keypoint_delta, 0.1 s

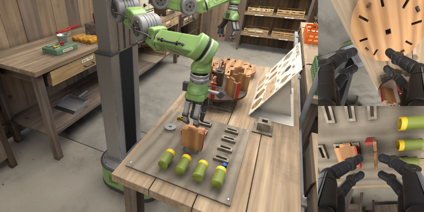R 131 470 694, 0 100 1, -49 0 -87, 26, tips 18 -21 147, 18 21 146, -18 21 147, -18 -21 147. L 429 387 1508, -10 99 -9, 69 0 -72, 50, tips 18 33 147, 18 -33 147, -18 -33 147, -18 33 147. Base. Camera 1414, 1 52 86, 100 -1 0

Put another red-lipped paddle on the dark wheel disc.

R495506488497499498506500504t500501500i500500500m500500500r500500500 L500500500503500496497500503t500500500m500500500r500500500
